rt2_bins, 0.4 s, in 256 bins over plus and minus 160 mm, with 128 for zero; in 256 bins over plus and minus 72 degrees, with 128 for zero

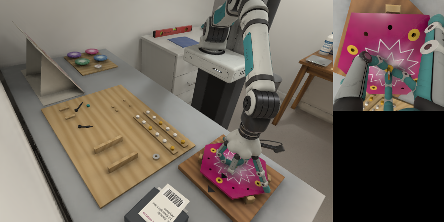R 493 490 849, 0 0 -100, 94 -35 0, 16, tips 0 -16 133, 111 -36 131, 10 13 132, -9 13 132, -108 -36 133. Base. Camera 975 635 1378, -56 -57 -60, -75 65 8

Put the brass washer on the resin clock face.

0 128 128 128 128 128 128 220 128 124 128 127 128 129 130 131 128 126 132 128 128 128 128 128 128 128
